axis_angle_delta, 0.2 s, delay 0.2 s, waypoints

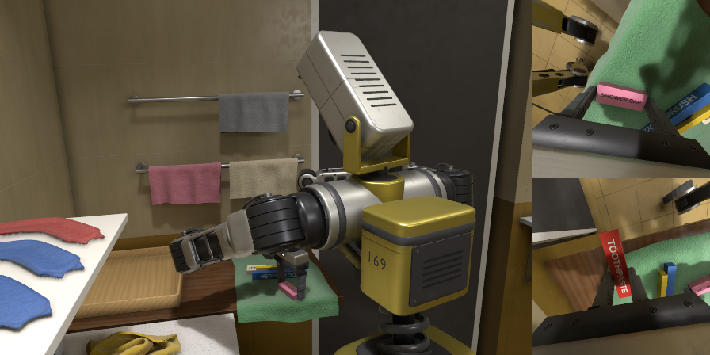R 490 -108 81, 5 -2 -100, -96 29 -5, 25. L 337 38 21, 0 0 -100, 99 11 0, 87. Base. Camera -528 501 571, 89 -41 -23, -42 -91 -3

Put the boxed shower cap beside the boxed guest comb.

right position: 0.0 0.1 0.0; gripper: 2.0
left position: 0.1 0.0 0.1; gripper: 7.4
base: 0.0 0.0 0.0
